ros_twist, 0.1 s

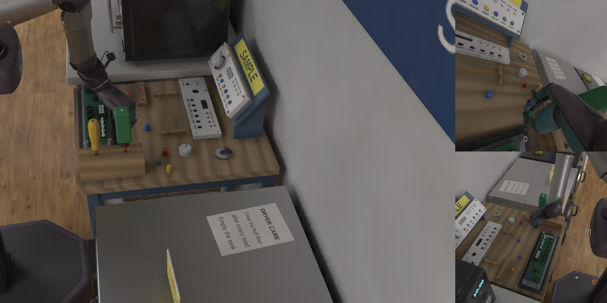R 426 -67 92, 1 -1 -100, 78 -63 1, 7, tips 15 35 124, 24 56 126, 6 58 126, -10 41 61, -21 40 55. Base. Camera 297 -1507 1209, 24 72 -65, 96 -27 5

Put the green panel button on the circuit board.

twist: {linear: {x: -0.207, y: 0.063, z: -0.046}, angular: {x: 0.00, y: -0.01, z: -0.15}}
gripper: {position: 0.000}
thumb: {thumb_x: 0.000, thumb_y: 0.000, thumb_z: 0.000}
index: {index_x: 0.000, index_y: 0.000, index_z: 0.000}
middle: {middle_x: 0.000, middle_y: 0.000, middle_z: 0.000}
ring: {ring_x: 0.000, ring_y: 0.000, ring_z: 0.000}
little: {little_x: 0.000, little_y: 0.000, little_z: 0.000}
cmd_vel: {linear: {x: 0.000, y: 0.000}, angular: {z: 0.00}}
